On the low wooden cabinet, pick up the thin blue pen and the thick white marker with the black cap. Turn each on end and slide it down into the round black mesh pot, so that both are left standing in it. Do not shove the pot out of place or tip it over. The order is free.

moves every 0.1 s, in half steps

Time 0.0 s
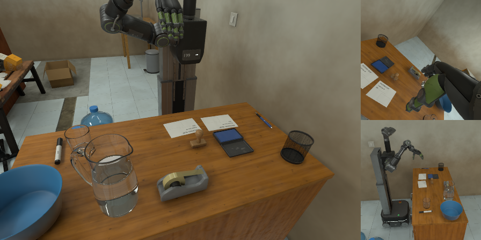C535 R496535432500600500534500406083t516498613i525600610m507602614r489602610l471598591e428534482

R501498502
R501504502
R501514502e500516500
R503530500e500532500
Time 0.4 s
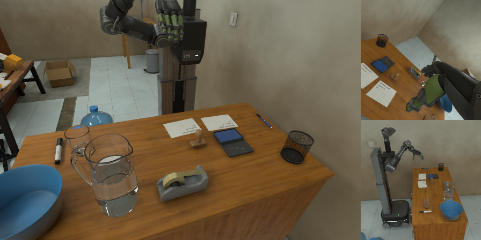C535 R496537432500600500534500406083t516498613i525600610m507602614r489602610l471598591e427535483

R503544500e500544500
R503552500e496550501
R501548502e496546501
R503538503e498540501
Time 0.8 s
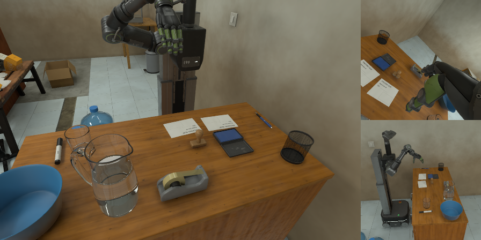C535 R496548432500600500534500406083t516498613i525600610m507602614r489602610l471598591e427545483

R503538503e500540500
R503538500e500540500
R503538500e500540500
R501536502e500538500
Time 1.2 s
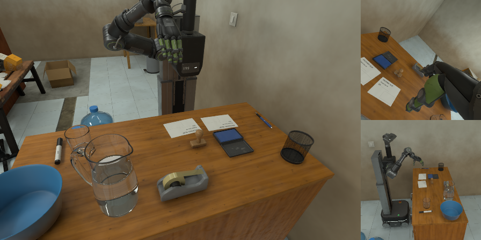C535 R496556432500600500534500406083t516498613i525600610m507602614r489602610l471598591e427553483

R501536502e500538500
R501534502e500536500
R501532502e500536500
R501524502e504530499
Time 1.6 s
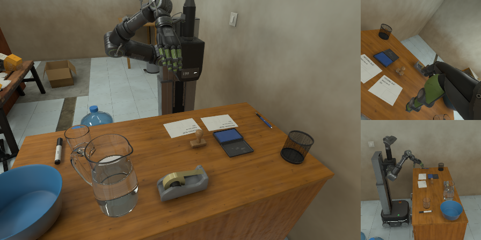C535 R496563432500600500534500406083t516498613i525600610m507602614r489602610l471598591e427561483

Re504516499
hold
hold
hold
hold
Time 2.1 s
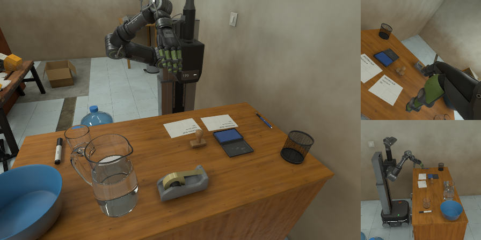C535 R496564432500600500534500406083t516498613i525600610m507602614r489602610l471598591e428562482

hold
Ri498500500m499494501r500498501
Ri496500500m499470495r499479503l500492504
Ri494500499m499452476r499453491l502468504
Ri494500499m500456461r499446467l503449488
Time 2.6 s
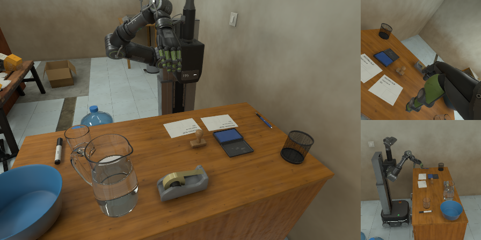C535 R496564432500600500534500406078t516498613i523600610m506585614r488591613l471594593e428562482

Rm501476461r499465452l503456469
Rm501493477r500488462l501476464
Rr500501481l500495478
Rm500500497r501501494l500501491
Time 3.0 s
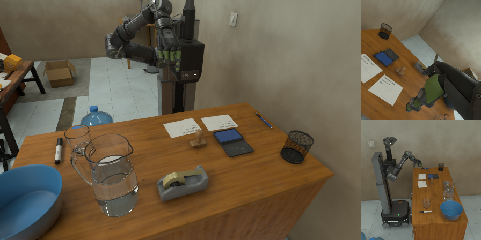C535 R496564432500600500534500406059t516498613i518597610m506550572r487546566l474544562e428562482

R497500500500502500500t500503500i499496501l500500496
R477506491500508500500t500508499i499492497m500500499
R450512482499518498500t500511495i501488489
R425516475499526498500t501512491i502489486
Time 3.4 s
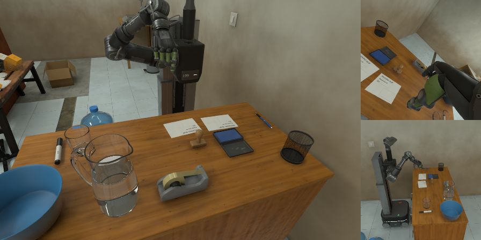C535 R492565430500600500530500405051t516503613i517590611m506550571r488546564l474544558e426565484

R410520470497532497500t502513486i502493489
R405522466497536497500t502512487i502492495
R403524465499538498500t501510492i500497499
R405526466500536497500t500508496i500496500
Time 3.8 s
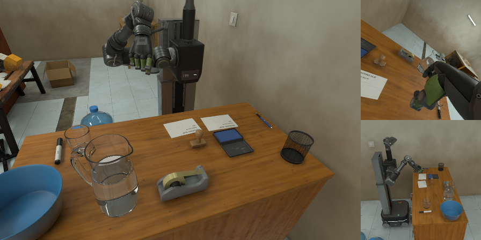C535 R473569424503600498507498400029t518519599i519578598m506550571r488546564l474544558e421575488

R406528465497536497500t501505498i501493499m500500499r500500499l501500499
R405530466499538498500t500501499i500498500m500499500r500501500l501500500
R407532467499536498500t500502499i500497499
R406534465499536498500t501509498i501493498m500500498r500500498l500500498
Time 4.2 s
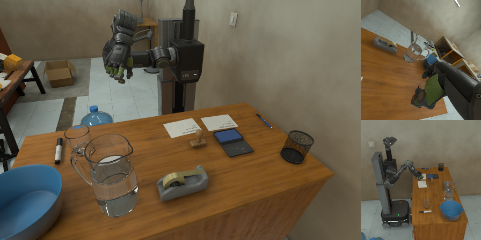C535 R450576415505600497477498403021t519524597i520574597m506550571r488546564l474544558e419582491

R407536467499536498500t500501500i500502500m500501500r500499500l499500500
R409538468499538498500t500499501
R409542468496538498500m500500501r500500501l500500501
R412542468496536498500
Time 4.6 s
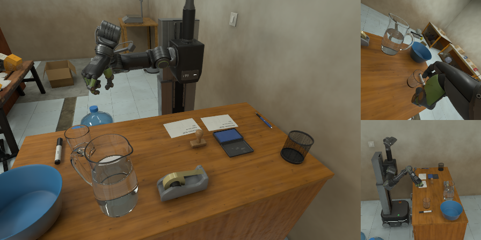C535 R430585408506600494452498412020t519526597i520575597m506550570r488546563l474544558e418587493

R413546467497536497500
R416550467499536498500
R417554469499536498500
R420558472496536498500
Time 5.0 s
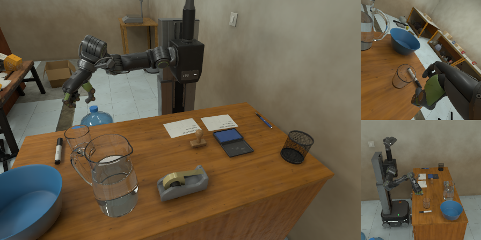C535 R412596401507599492431499428021t519525597i520576597m506550570r488546563l474544558e418587493

R423562472496536498500
R428568472496538498500
R434574473499536498500
R439578476499534498500
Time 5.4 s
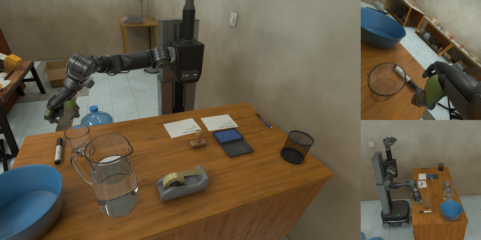C535 R396610396506599489415500448021t519525597i520576597m506550570r488546563l474544558e419585491

R449578481497530500500
R464564486497518500500
R477546491497508500500
R490522495
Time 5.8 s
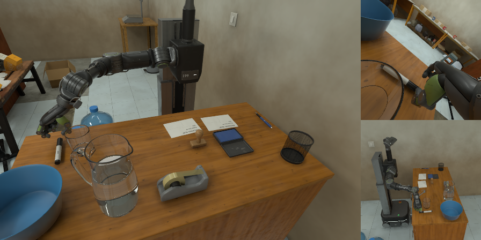C535 R387625392506599488408500461021t519525597i520576597m506550570r488546563l474544558e421583487

hold
R503498500
hold
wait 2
R504496502
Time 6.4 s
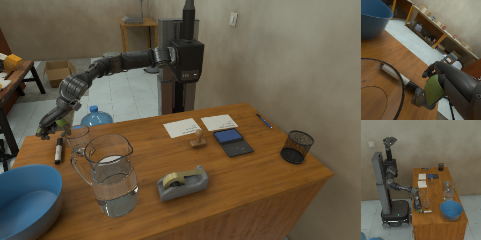C535 R387626392505599487408500461021t519525597i520576597m506550570r488546563l474544558e421583487

hold
R504496502
hold
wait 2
R501502502
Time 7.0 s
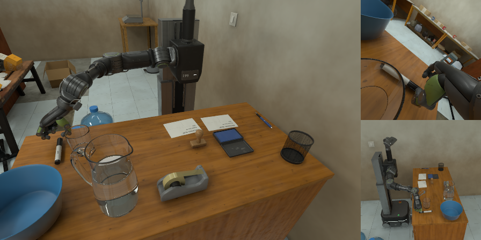C535 R387625392505599487408500461021t519525597i520576597m506550570r488546563l474544558e421583487

R503506503
R504508505500498500500
R504510505
R502510506
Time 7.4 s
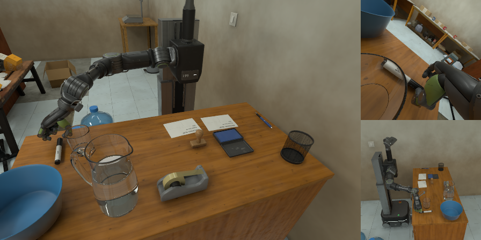C535 R388627393506599487408500460021t519525597i520576597m506550570r488546563l474544558e420584488

R502510506
R503508503
R501508502
R501510502
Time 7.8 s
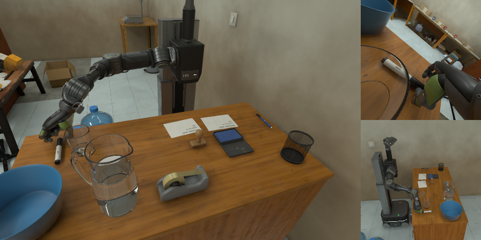C535 R388630393506599487408500460021t519525597i520576597m506550570r488546563l474544558e420584489

R501510502
R501510502
R501510502
R501510502
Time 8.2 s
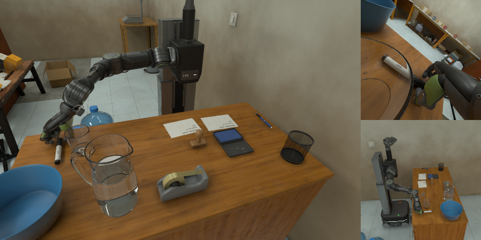C535 R388632393506599487408500460021t519525597i520576597m506550570r488546563l474544558e420585489

R501510502
R503510500
R501498502
R501496502m500500502
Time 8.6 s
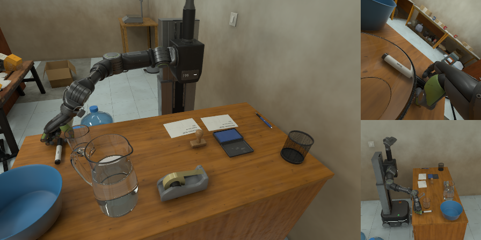C535 R388633393505599487408500460021t519525597i520576597m506550569r488546563l474544558e420584488

Rm500500502
hold
hold
hold
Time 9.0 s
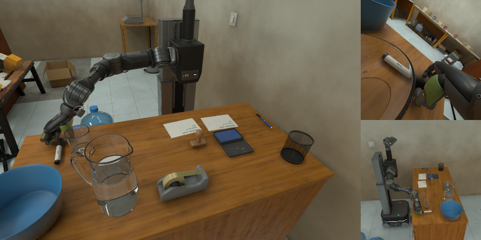C535 R388633393506599487408500460021t519525597i520576597m506550571r488546563l474544558e420585489

Rt500504500i500497501
Rt500505500i500496500
Ri500495500
Ri501495500
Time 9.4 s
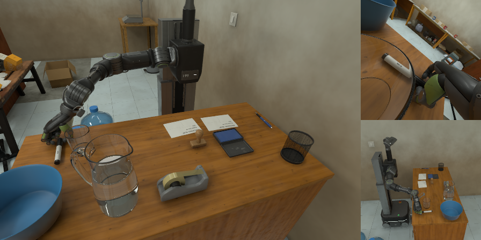C535 R388633393506599487408500460016t519529597i520572597m506550571r488546563l474544558e420585489

Ri501495500
Rt500501500i501495500
Rt500502500i501495499
Rt500503500i501495499
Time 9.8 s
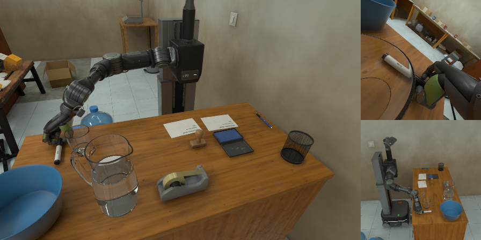C535 R388633393506599487408500460011t519531598i521566597m506550571r488546563l474544558e420585489

Rt500499500i501495499
Ri500495499
Rt500503498i500498499m500500499
Rt501509496i500496498m500500498r500500498l500500498
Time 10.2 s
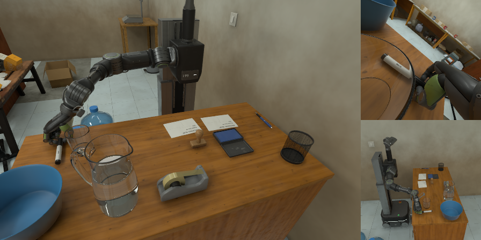C535 R388633393506599487408500460009t519531598i521563597m506550570r488546563l474544558e420585489

Rt501513494i501493496m500500497
Rr500500498l501500498
R501492502t501511495i502490494m500500497r500500498l501500498
R501474502i502489494r500500498
